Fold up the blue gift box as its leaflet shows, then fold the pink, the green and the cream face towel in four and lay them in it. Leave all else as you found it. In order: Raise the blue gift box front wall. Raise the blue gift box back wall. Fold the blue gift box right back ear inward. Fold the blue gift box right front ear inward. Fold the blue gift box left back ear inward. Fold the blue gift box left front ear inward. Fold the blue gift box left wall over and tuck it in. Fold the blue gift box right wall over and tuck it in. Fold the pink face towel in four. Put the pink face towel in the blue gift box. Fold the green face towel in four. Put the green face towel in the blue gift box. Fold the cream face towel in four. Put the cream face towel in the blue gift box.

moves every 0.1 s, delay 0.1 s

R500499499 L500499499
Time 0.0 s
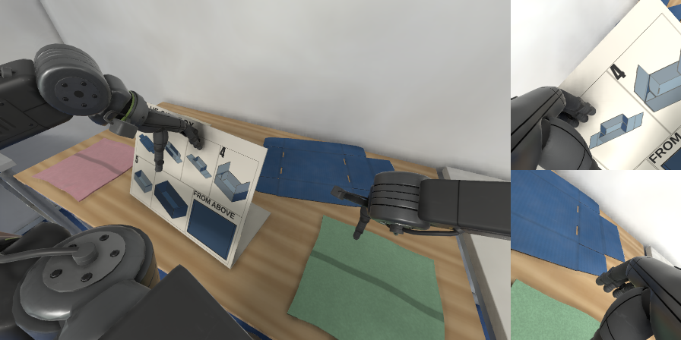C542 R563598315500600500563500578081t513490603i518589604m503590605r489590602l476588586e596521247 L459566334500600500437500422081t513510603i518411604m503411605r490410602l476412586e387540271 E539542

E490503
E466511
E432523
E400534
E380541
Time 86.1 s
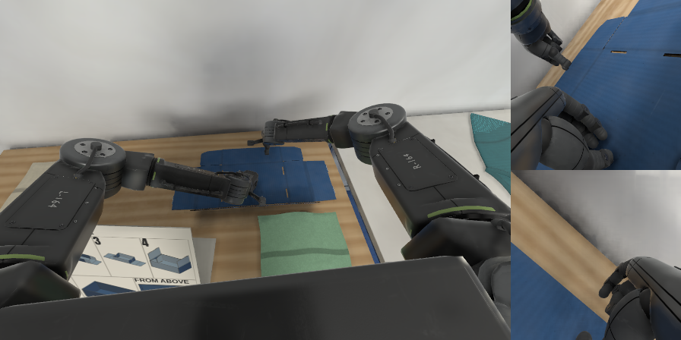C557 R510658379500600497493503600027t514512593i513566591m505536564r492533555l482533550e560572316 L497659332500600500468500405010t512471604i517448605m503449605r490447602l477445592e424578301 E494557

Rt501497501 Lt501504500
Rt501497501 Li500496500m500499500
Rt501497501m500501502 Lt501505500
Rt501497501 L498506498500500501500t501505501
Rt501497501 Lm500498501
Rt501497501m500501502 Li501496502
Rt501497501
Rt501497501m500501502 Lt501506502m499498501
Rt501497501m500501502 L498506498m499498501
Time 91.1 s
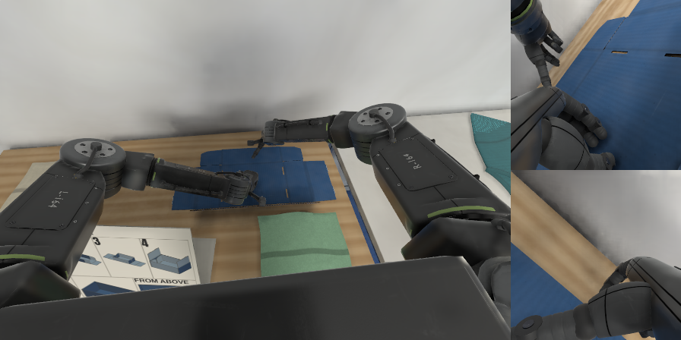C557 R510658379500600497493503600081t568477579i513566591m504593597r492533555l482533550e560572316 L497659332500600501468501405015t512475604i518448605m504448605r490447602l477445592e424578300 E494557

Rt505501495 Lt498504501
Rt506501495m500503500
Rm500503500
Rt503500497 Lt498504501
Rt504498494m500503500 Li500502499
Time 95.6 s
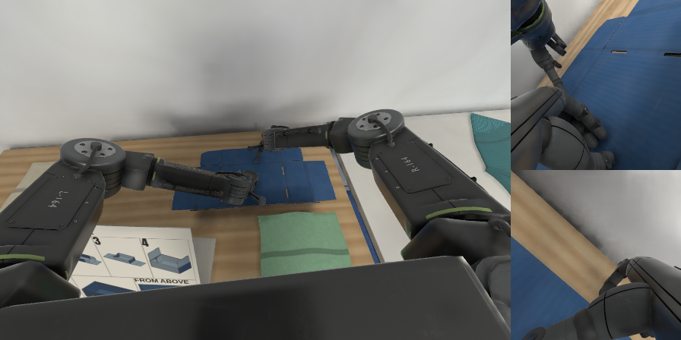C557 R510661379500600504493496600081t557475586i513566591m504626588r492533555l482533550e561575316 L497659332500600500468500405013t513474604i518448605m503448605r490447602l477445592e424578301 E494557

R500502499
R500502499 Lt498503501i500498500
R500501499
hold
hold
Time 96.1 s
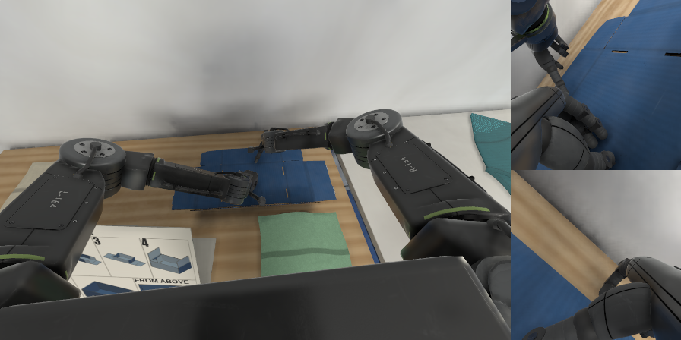C557 R510662379500600505493495600081t557475586i513566591m504627587r492533555l482533550e560575316 L497659332500600500468500405013t513473605i518447606m503448605r490447602l477445592e424578301 E494557

hold
R500502500497500500500
R500503500494500500500
R499504500494500500500
R499503499495500500500 Lt498504500
R500503498
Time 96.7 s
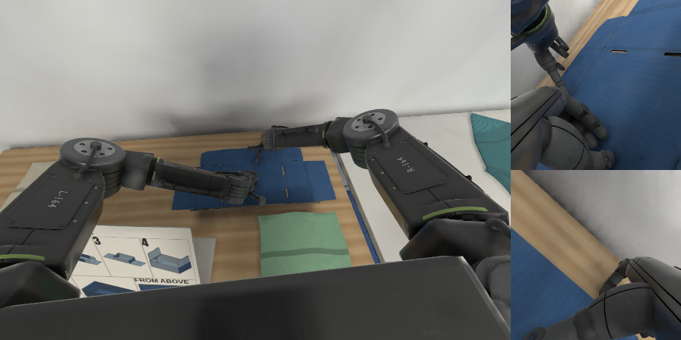C557 R510663379500600500493500600081t557475586i513566591m504627587r492533555l482533550e559575316 L497659332500600500468500405013t513473605i518447605m503448605r490447602l477445592e424578301 E494557

R501503497 Li499500500
R501502496
R501502495 Lm501499500
R500501495 Lt498503501
R500501495
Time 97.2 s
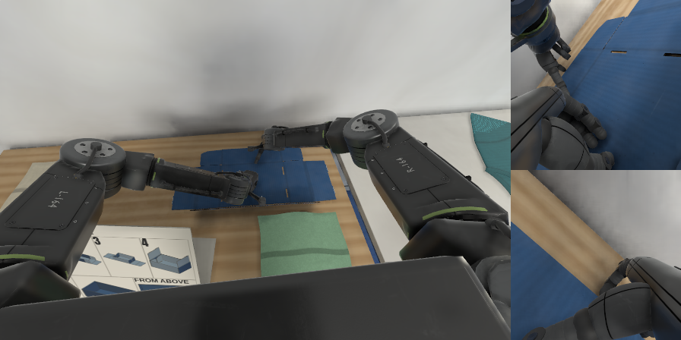C557 R510663378500600498493502600081t557475586i513566591m504627587r492533555l482533550e559575316 L497659332500600500468500405013t512474604i517448605m503448605r490447602l477445592e424578301 E494557

R500501495
R500501495 Li501500500
R500499496 Lt499503501
R500498497501500500500
R500497498503500500500 Li500500501
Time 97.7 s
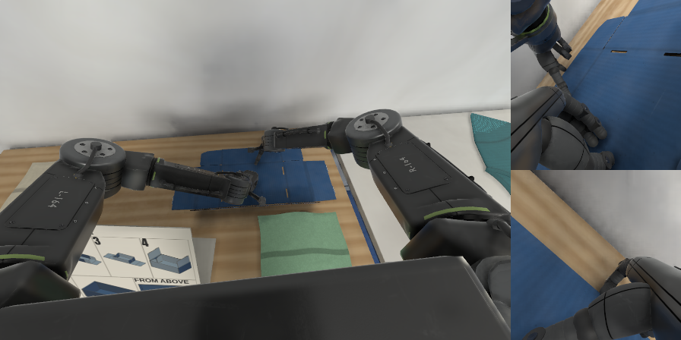C557 R511663377500600498493502600081t557475586i513568591m504627587r492533555l482533550e560575316 L497659332500600500468500405013t513474604i518447605m504448605r490447602l477445592e424578301 E494557

R500496498505500500500
R500495498506500500500 Lt498502501
R500494498507500500500
R500494498508500501500
R500495498508500501500
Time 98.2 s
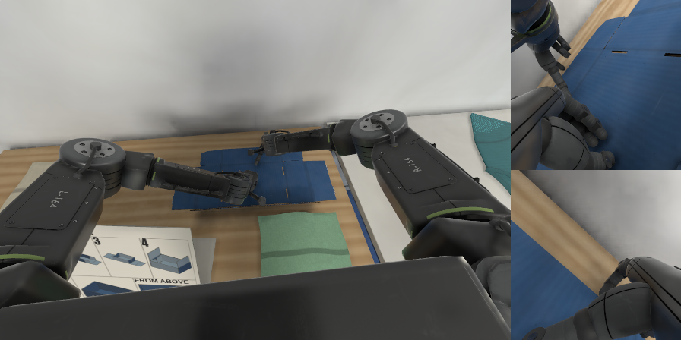C557 R510661376500600506493494600081t557475586i513566591m504627587r492533555l482533550e563575315 L497659332500600500468500405013t513474605i518448606m504448605r490447602l477445592e423578301 E494557

R500495498507500501500
R500496498506500501500e502500500
R500497499505500500500 Li500500499
R500498499504500500500
Lt498502500
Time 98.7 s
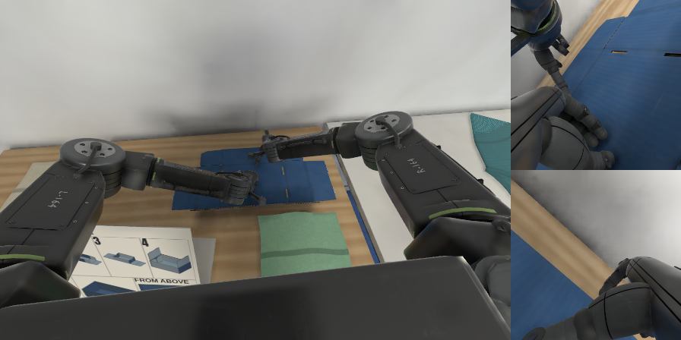C557 R511660376499599516493484598081t557475586i513566591m504627587r492533555l482533550e565575315 L497659332500600500468500405013t513473605i518448605m504448605r490447602l477445592e423578301 E494557

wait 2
Lt499504500
Lt499504501i500500501
Lm499500501
R500499500 L498502498t499511501i500491501m499492501r500493500l500494500
R500498501498500500500 L498495498t499518500i500483500m500488500r500488500l500490500
R500497502497500500500 L499486498t499525500i500476500m500484500l500487500
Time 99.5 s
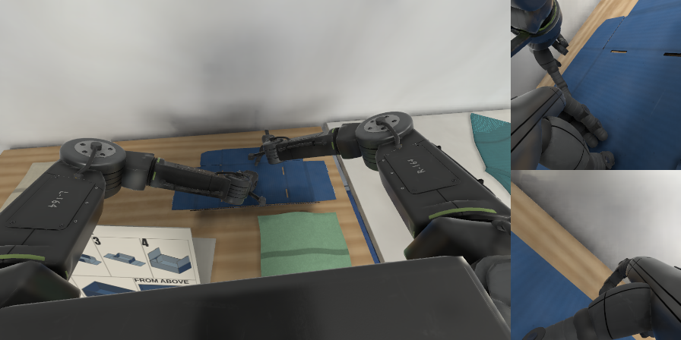C557 R511660376499599517493483598081t557475586i513566591m504627587r492533555l482533550e565575315 L497659331500600500468500405013t512474604i518449605m503447605r490446602l477444592e424578300 E494557

R500496503496500500500 L501476498500499500500t500518499i500481498m500486499r500490500l500489500e496485504
R501496503495500500500 L502469497t501504500i500495500m500494500e496480506
R502496503494500499500 L503465495500499500500t501495500i500503500m500499500e497478506
R502496504494500499500 L506465491501497500500i500506501e499483505
R502495505493500499500 L510467485502495500500e504488505
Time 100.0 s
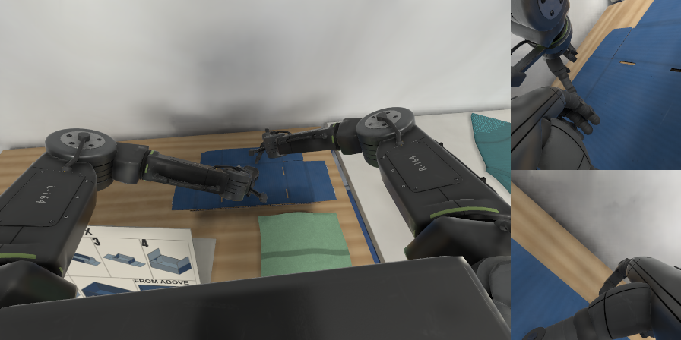C557 R511658377499599511493489599081t557475586i513566591m504627587r492533555l482533550e565573315 L497650330500600500469500405052t512494604i518428605m503431605r490432602l476429592e422572301 E494557

R501495505493500499500 L515473477502492499500e511496505
R502494505493500500500 L520479471503491499500e519501506
R502494505493500500500 L523487466503490499500e530502508
R502494505493500500500 L526494464503490499500e551479516
R502495504493500499500 L524501467504489500500e571457519
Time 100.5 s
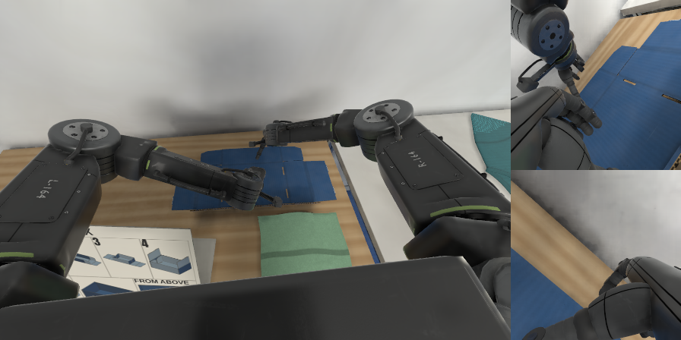C557 R512657379500600500493500600081t557475586i513566591m504627587r492533555l482533550e563570316 L504639321501600504480504402046t512490604i518432605m503432605r490432602l476429592e427570304 E494557

R501495504494500499500 L520505474504488500500e582447514
R502495504494500499500 L513511484505488501500e574459505
R501495504494500500500 L508519491505489501500e559480498
R500496504495500500500 L504524496505492501500e545499494
R499496503496500500500 L502524498504494500500e531507494
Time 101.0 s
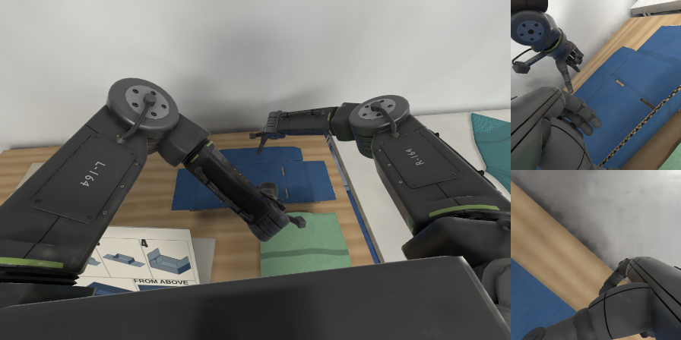C557 R512655381501600490493510599081t557475586i513566591m504627587r492533555l482533550e559568317 L511642311501599510496510401045t512490604i518432605m503432605r490432602l476429592e456555308 E494557

R499497501497500500500 L501519499503496500500e521508495
R500498500 L500511499
hold
hold
hold
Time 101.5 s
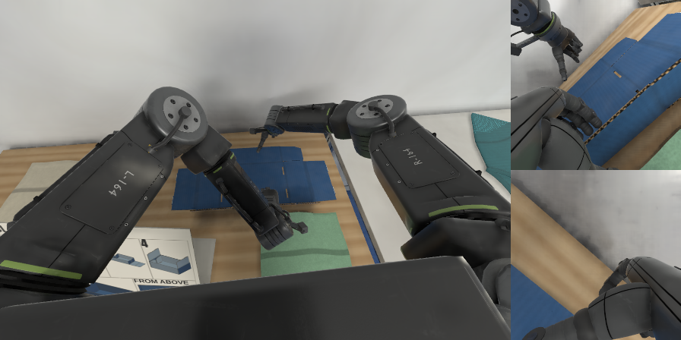C557 R513654382500599486493514599081t557475586i513566591m504627587r492533555l482533550e558568317 L512649311500599514502514401045t512490604i518432605m503432605r490432602l476429592e465557306 E494557

Lt500498500i500503500m500503500r500503500l500501500
Lt500495500i500505500m500505500r500505500l500503500
Li500505500m500505500r500505500
Lt500496500i500505500m500505500r500505500l500503500
Lt500496500i500505500m500505500r500505500l500503500
Lt500496500i500505500m500505500r500505500l500503500
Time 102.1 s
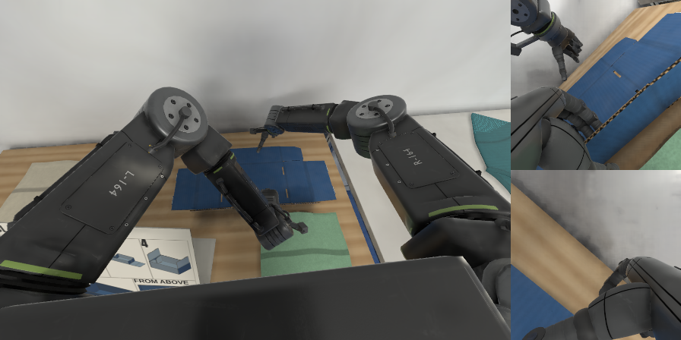C557 R513654382500599486493514599081t557475586i513566591m504627587r492533555l482533550e558568317 L512649311500599514502514401034t513485604i518438605m503438605r490438602l476433592e465557306 E494557

Lt500496500i500505500m500505500r500505500l500503500
Lt500496500i500505500m500505500r500505500l500503500
Lt500496500i500505500m500505500r500505500l500503500
Lt500496500i500505500m500505500r500505500l500504500
Lt500496500i500506500m500505500r500505500
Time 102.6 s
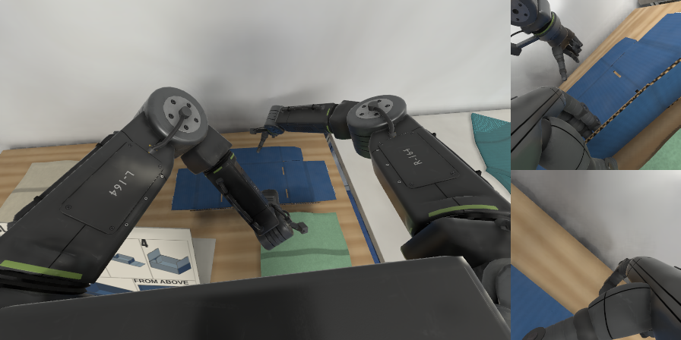C557 R513654382500599486493514599081t557475586i513566591m504627587r492533555l482533550e558568317 L512649311500599514502514401021t513479605i517446605m503446605r490446602l476438592e465557307 E494557

Lt500495500i500506500m500505500r500506500l501504500
Lt500495500i500506500m500505500r500506500l501505500
Lt500495500i500506500m500505500r500506500l500506500
Lt500495500i500506500m500505500r500506500l500506499
Lt500495500i500506499m500505500l500506499
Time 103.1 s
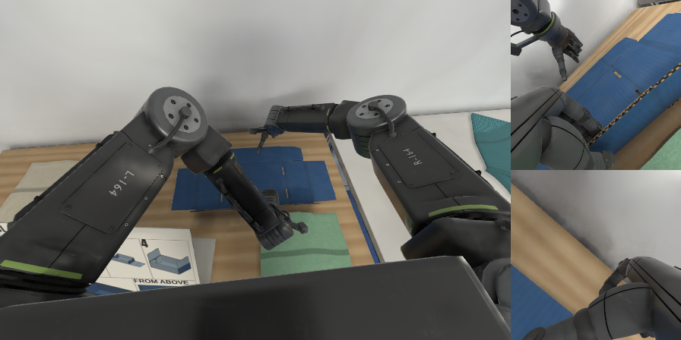C557 R513654382500599486493514599081t557475586i513566591m504627587r492533555l482533550e558568317 L512649311500599514502514401008t513473605i518453606m503452605r490453603l477444592e465557307 E494557

Lt500495500i500501499m500505500l500506500
Lt500498500i500501499m500501500r500502500l500505500
Lt501490496i499507497m500502498r500505500l500509500
Lt502480491i499513495m500504496l500509500
Lt503474487i499516493m501507496r501505498
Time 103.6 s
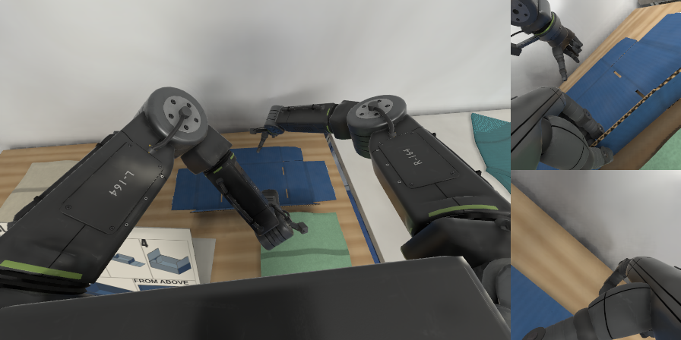C557 R513654382500599486493514599081t557475586i513566591m504627587r492533555l482533550e558568317 L512649311500599514502514401000t513469604i517457605m503456605r489459603l476455592e465557307 E494557

Lt503475488m501506497r501506497
Lm501505498
hold
Lr502506497
hold
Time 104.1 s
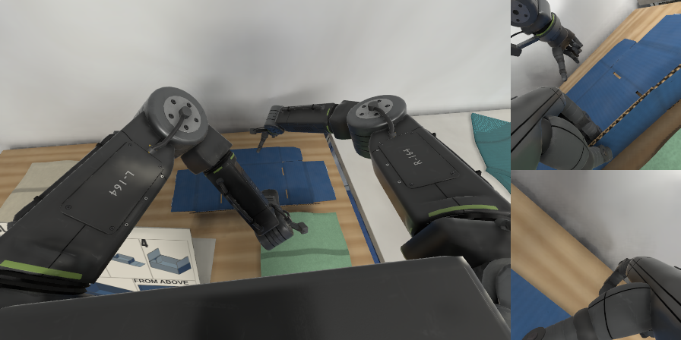C557 R513654382500599486493514599081t557475586i513566591m504627587r492533555l482533550e558568317 L512649311500599514502514401000t513468604i516458605m504458604r488459603l476460592e465557307 E494557

hold
Rt503503500i500502501
Rt515523501i500516505m500501500r499500505l500500501
Rt522561493i502533503m500501499r498507528l500499511
Rt506590482i504546492m500501499r495541545l494517534
Rt478589477i507534489m500501499r494578528l486554532
Rt470558482i507520489r494578502l484566513
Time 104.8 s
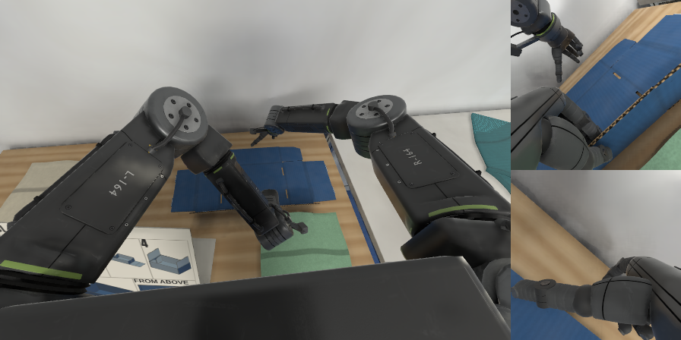C557 R513654382500599486493514599073t580527581i514598595m504628586r490540584l482532564e558568317 L512649311500599514502514401000t513468604i516458605m504458604r489459603l476460592e465557307 E494557

Ri506509492r499549484l488551492
Rt491507498i503503498r500516489l496520489
Rt498501501i500487508m500491507r501501499l499505496
Rt501498502i498465512m500471515r501484508l501494503
Rt501497503i498455505m500454511r503464509l504479507
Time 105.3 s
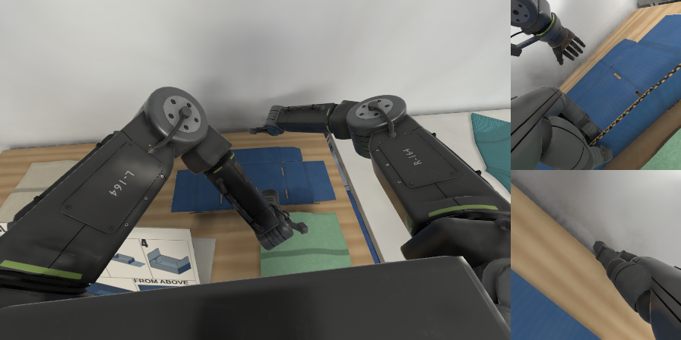C557 R513654382500599486493514599025t552585563i522616586m504627587r485617587l466598577e558568317 L512649311500599514502514401000t513468604i516458605m504458604r489459603l476460592e465557307 E494557

Rt501497503i498464496m500457501r503456501l506466502
Rt503497502i499483495m500472496r502466494l505471497
Rt502498501i500494497l503481493 Lt502476488i500514494m500504498r501507496
Rt501499500i500498498m500494497
hold
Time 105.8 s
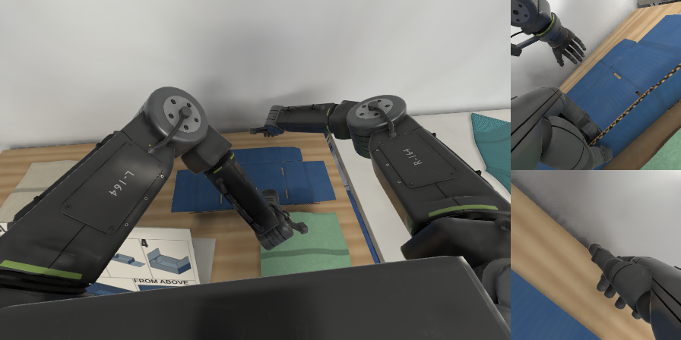C557 R513654382500599486493514599000t554581567i519569589m504574596r489567590l472561578e558568317 L512649311500599514502514401000t513468604i517458605m504458604r489460603l476460592e465557307 E494557

R500500498 L499499499i497512495m500503499
R500501498l500499500 L499497499499499498500
R500503499500500499500 L499494499500499497500
R500505499 L499492499500500496500
R499506499 L498490499500500496500
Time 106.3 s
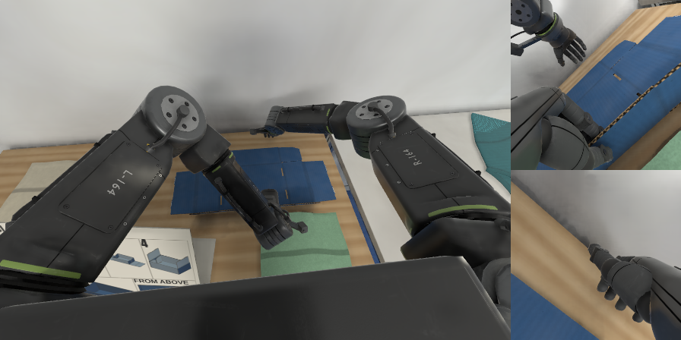C557 R513655382501599486493514599000t554580567i519568588m504571593r489566589l473558576e558569317 L512648311501599514503514401000t513469604i519458605m504458605r488460602l476460592e464556307 E494557

R499507498 L498489499500500495500
R499507498 L499489499500500495500
R500506498 L499489499500500495500
R500505498 L499490499500500495500
R500505499 L499491499501500496500i498513494r503506497
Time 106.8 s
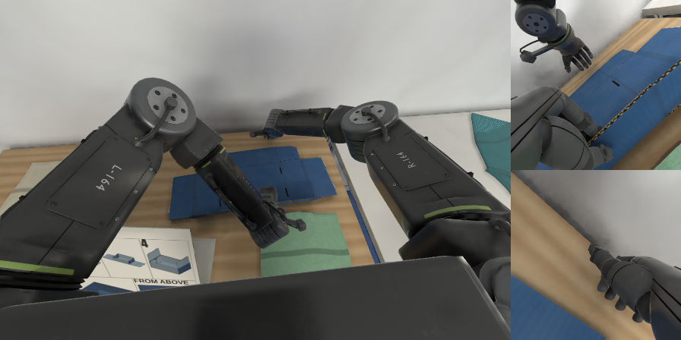C557 R513658382501599486493514599000t554580567i519568588m504571593r489566589l473557576e556571316 L512644311508599514503514401000t513469604i519458606m504458604r489461602l476460592e461554308 E494557

L499494499501500497500
L499496499
R499500498 Li501515493r500504497
hold
Lt501477489i501517492r500501499
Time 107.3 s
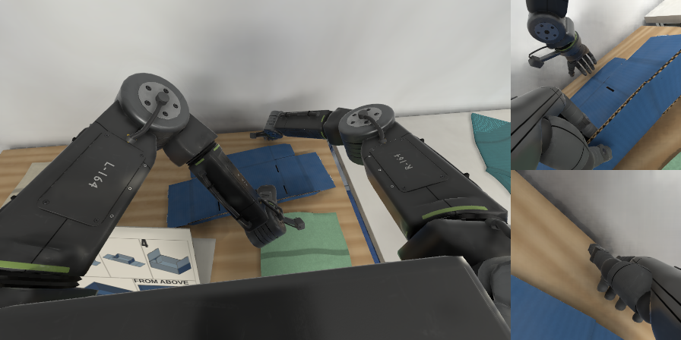C557 R513659382501599486493514599000t554580567i519568588m504571593r489566589l473557576e556572316 L512642311511598515504514401000t513468604i514457605m504458604r491462601l476460592e459553308 E494557

Li499516493
hold
hold
hold
R500498498
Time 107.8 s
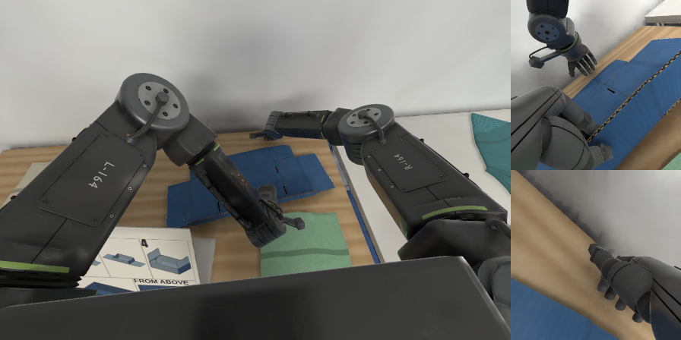C557 R513660382501599486493514599000t554580567i519568588m504571593r489566589l473557576e556573316 L512642311511598515504514401000t514468604i518457606m504458604r490462601l476460592e459553308 E494557

hold
hold
hold
R499500498 L499498499500501498500t501473486i498518491m500503498
L499497499500502496500t502467480i497522488m500505497e486503502
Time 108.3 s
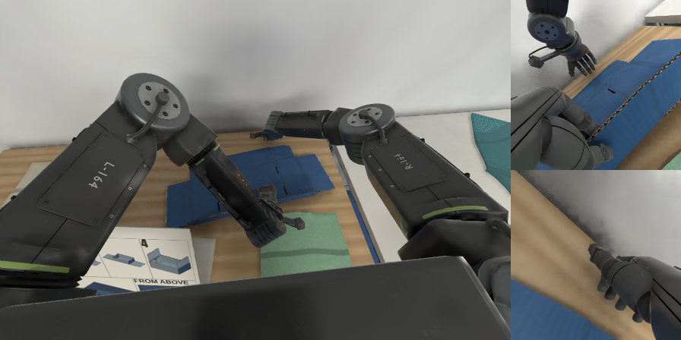C557 R513659382501599486493514599000t554580567i519568588m504571593r489566589l473557576e556572316 L512642311511598515504514401000t514468604i518457606m504458604r490462601l476460592e459553308 E494557

R499501498 L499496499500504494500t503466479i497523488m500506497
L498496499500505493500t503465479i497524487m500507497r500503498e477506502
R500501499 L498495499500505492500e476507501
R500501499 L498494499500505492500e472507501
R500502498 L498494499500506492500e475505500
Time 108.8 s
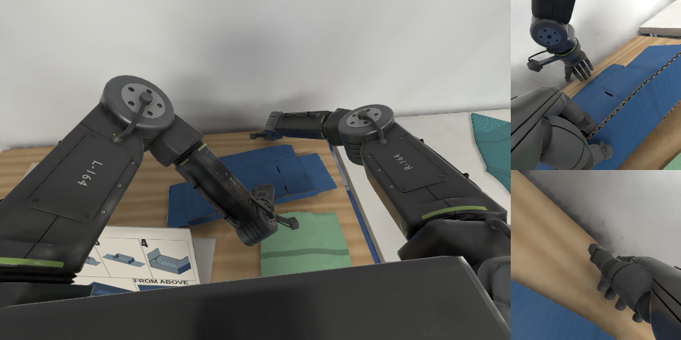C557 R513660382501599486493514599000t554580567i519568588m504571593r489566589l473557576e556573316 L512640311521597514500514401000t515467603i518456606m503459604r490462600l476460592e452554309 E494557

L498495499500506492500e476506499
R500501498 L499496499500505493500t502466479i497525486m501506497r500501500e476507499
R500500499 L499496499500504494500e477509498
hold
hold
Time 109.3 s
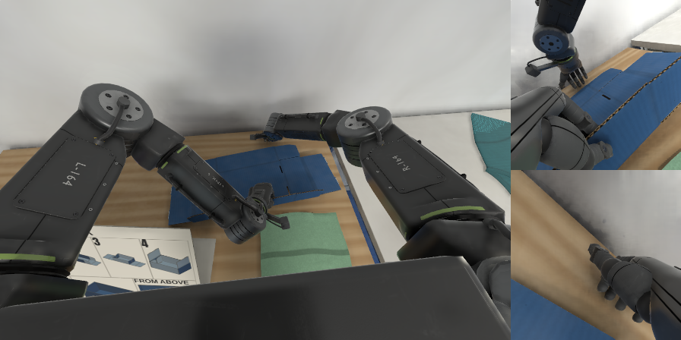C557 R513661382501599486493514599000t554580567i519568588m504571593r489566589l473557576e555574316 L512638311531594512494514401000t515467603i518456606m504459604r490462600l476460592e442557309 E494557

hold
hold
Rl501495503 Lt501466478i497526485m500507496
Rl502495503 L500499499
Rl502495503
Rl502499503 L500499499500501499500
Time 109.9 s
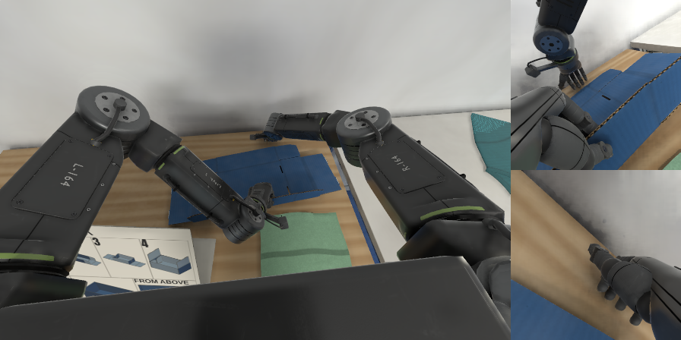C557 R513661382501599486493514599000t554580567i519568588m504571593r489566589l475553579e555574316 L512638311532594512493514401000t515467603i518457606m506459604r490462600l476460592e441558308 E494557

hold
Rl500502503
Rl500503503
Rl500503503
Rl500503503 Lt500466478m498508495
Rl500504502
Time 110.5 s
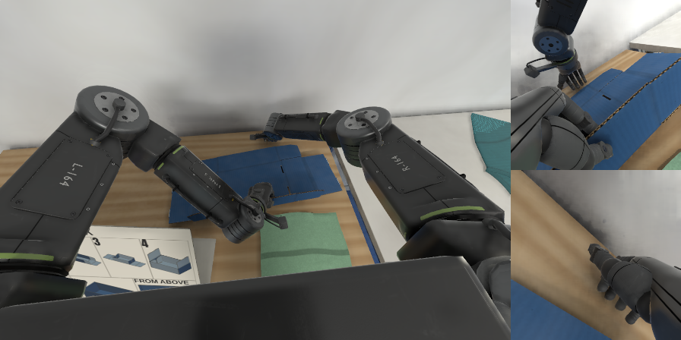C557 R513661382501599486493514599000t554580567i519568588m504571593r489566589l476556585e555574316 L512638311532594511493514401000t515467603i518457606m506459604r490462600l476460592e440558308 E494557

Rl500504502 Lm499507496
Rl500504502 Lm502503499
Rl500504502
Rl499504502
R499499497l499504501 Lt500466479m501506497
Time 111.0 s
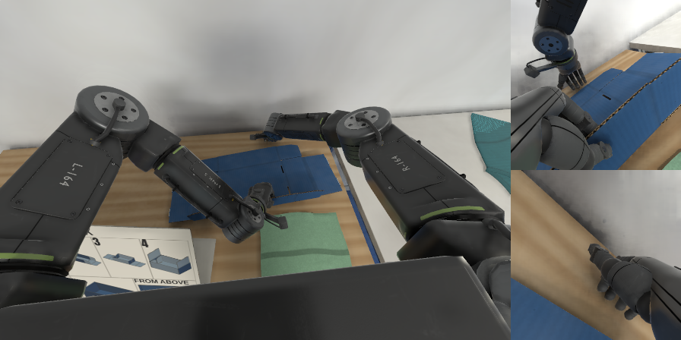C557 R513661382501599486493514599000t554580567i519568588m504571593r489566589l476563588e555574316 L512638311532594511493514401000t514466603i518456606m504459604r490462601l476460592e440558308 E494557

R499500495500498500500l499504501
R499500492500497500500l500505501
R499500490500496500500l500504501
R499500489500495500500l500504501
R499500487500495500500l499505500
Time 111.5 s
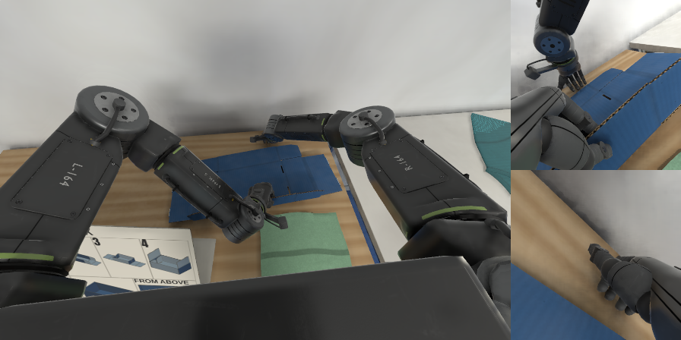C557 R512662380502599486490514599000t554580567i519568588m504571593r489566589l475570590e556573316 L512638311532594511493514401000t514467603i518456606m504459604r490462601l476460592e440558308 E494557

R499500485500495500500l499505500
R499499483500496500500l499505499e509494501
R499499483500497500500l500505499e508493501
R498499482l500504499
R499499483l500503500
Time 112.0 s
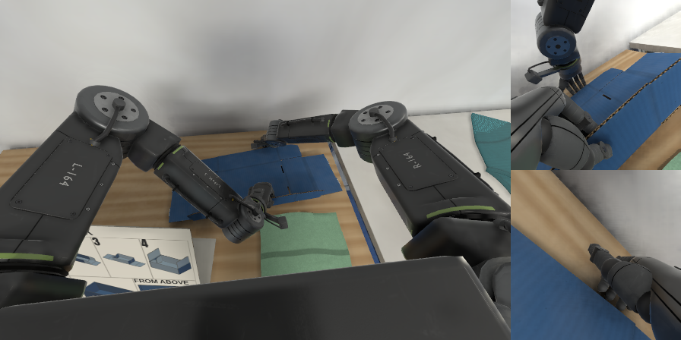C557 R512662374503599487484514598000t554580567i519568588m504571593r489566589l474577589e561571316 L512638311532594511493514401000t514467603i518456606m504459604r490462601l476460592e440558308 E494557

R499499483l499503500 Lt499466479i496527485r501501500
R499499485l499503499
R499499486l499506497
R499499489i500498500 Lr500500501
Rl500507496
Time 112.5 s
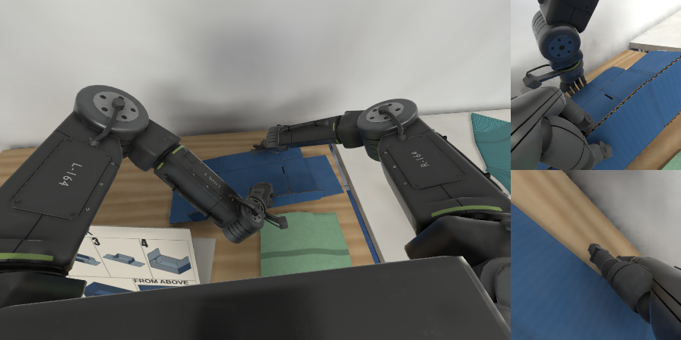C557 R512661368503599486484514598000t554580567i519568588m504571593r489566589l473583588e564570316 L512638311532594511493514401000t514467603i518456606m504459604r490462601l476460592e440558308 E494557

Rl500506497
Rl500505497 Lr500502499
Rl500505496
Rl500502499
Rl500499501 L500500499
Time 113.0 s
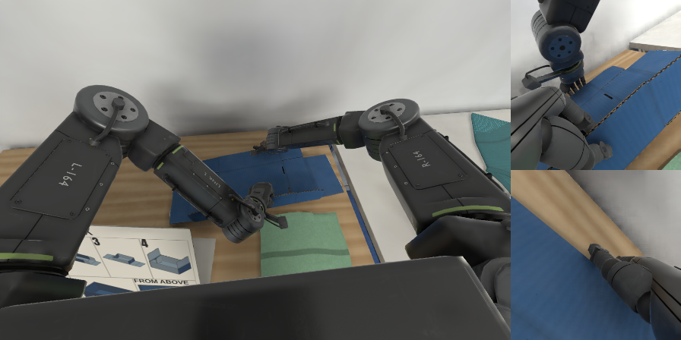C557 R511661367503599486484514598000t554580567i519568588m504571593r489566589l473590584e565569316 L512638311532594511493514401000t514467603i518456606m504459604r490462602l476460592e440558308 E494557

R500499500l500496503 L500503499500500501500
L500506499500501502500e498510498
R500500501500501500500 L500510499500501503500e497513498
R499500502500502500500l500498501 L500512499500501503500e496517497
R499499503l500497502 L500514499500501504500e499517497
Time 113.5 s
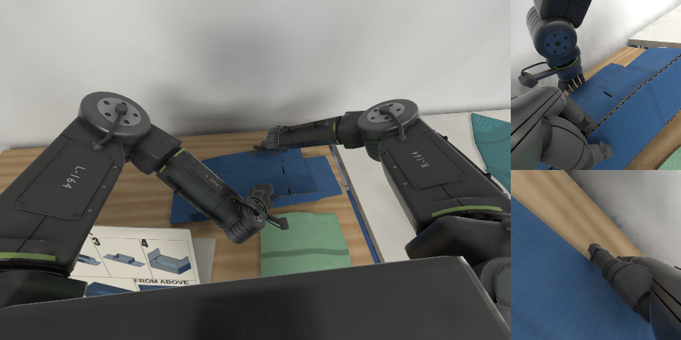C557 R512662368503599486484514598000t554580567i519568588m504571593r489566589l473588586e565570316 L512641311530595511492514401000t514467603i518456606m504459604r490462602l476460592e440560308 E494557

R499499503500502500500 L500515499500502504500e500516497
R500499503501502500500 L500515499500502505500t498467479i496527484r501503499e501515497
R500499503501502500500 L500514499500502505500e500514497
R500499502501502500500l500501500 L500512499500501504500e500515496
R500499502500502500500l500502499 L500510499500501503500e498514496
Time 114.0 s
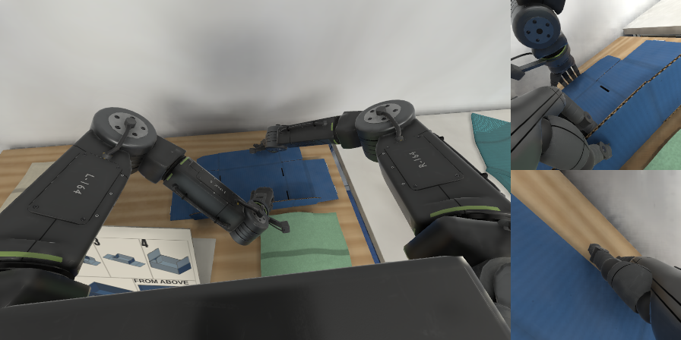C557 R511662369502599486487514598000t554580567i519567588m504571593r489566589l473585587e563570316 L512647311523597510489513401000t514467603i518457606m504459604r490462602l476460592e440567307 E494557

L500506499
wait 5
R500499500
hold
hold
hold
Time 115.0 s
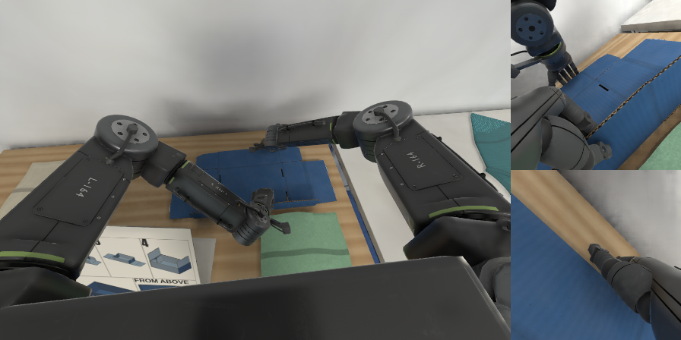C557 R511662370502599486488514598000t554580567i519567588m504571593r489566589l473587586e563571316 L512648311521597510488513402000t514467603i518457606m504459604r490462602l476460592e440570306 E494557

L500502499t498474486i497521489m500504498r500502499e497503499
L500500499t498491496i499508497m500501499r500501500e495505498
Lt500501500i500499500m500499500r500499500e495505498
Lt500501500i500499500m500499500r500498500l500498500
L500497497500500500500t500501500i500498500m500498500r500497500l500497500e496502499
L500492496t499501500i500498500m500497500r500497500l500497500e493503498
